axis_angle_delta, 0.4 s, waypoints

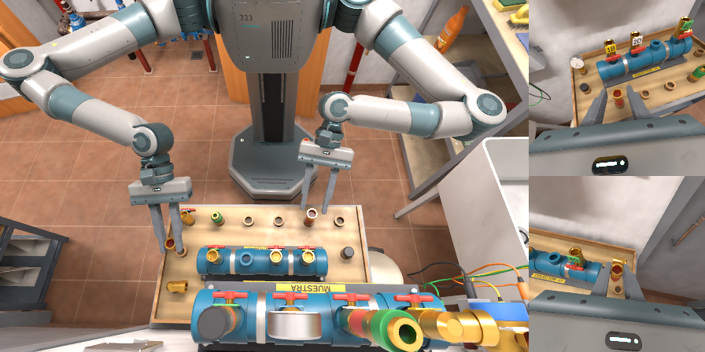R 725 -210 152, 76 9 -64, 11 -99 0, 27. L 601 139 121, 74 -13 -66, -18 -98 0, 46. Base. Camera 835 49 796, -43 -6 -90, -5 100 -4

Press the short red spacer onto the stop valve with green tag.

right position: 1.7 7.8 6.0; rotation: 0.00 0.04 1.00 4.9; gripper: 1.7
left position: -0.2 0.3 -0.5; rotation: -0.20 0.90 -0.39 0.2
base: 0.1 0.0 0.0
